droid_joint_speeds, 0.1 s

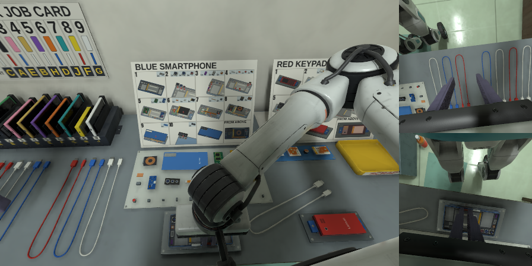R joints 90 23 -111 134 -105 75 -55, 249 -72 33, 0 0 -100, 21 98 0, 10. L joints 118 73 -114 113 98 -90 26, 397 365 165, 0 0 -100, 20 98 0, 60. Torso joints 360. Base. Camera 147 -21 526, 66 -18 -73, -26 -97 0

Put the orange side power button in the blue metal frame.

[-0.02, -0.01, -0.02, -0.01, -0.03, -0.01, 0.00, 0.94, 0.00, 0.00, 0.00, 0.00, 0.00, 0.00, 0.00, 0.53, 0.000, 0.000, 0.000, 0.00]
